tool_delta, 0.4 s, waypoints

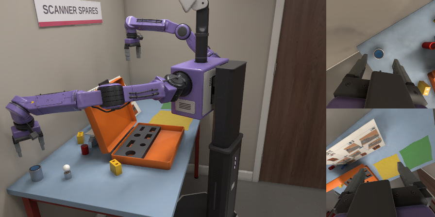R -201 250 1586, 0 100 0, 57 0 82, 94. L -561 506 865, -13 97 20, 82 -1 58, 74. Base. Camera 1453, -1 36 93, 100 2 0

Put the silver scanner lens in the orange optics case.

R500500500 L486497542501500500500 B500500500
